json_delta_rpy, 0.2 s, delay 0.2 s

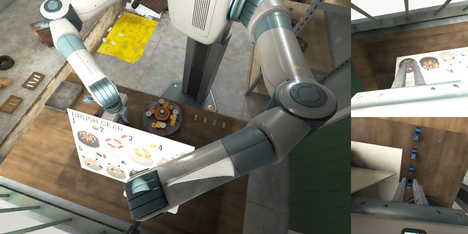R 613 -10 47, 0 0 -100, -95 -32 0, 24. L 750 300 165, 0 0 -100, 32 -95 0, 20. Base. Camera 729 333 746, -37 -23 -90, -58 81 3

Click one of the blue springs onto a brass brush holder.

{"right": {"position": {"x": 0.5, "y": -0.1, "z": -0.1}, "grip": 0.00}}
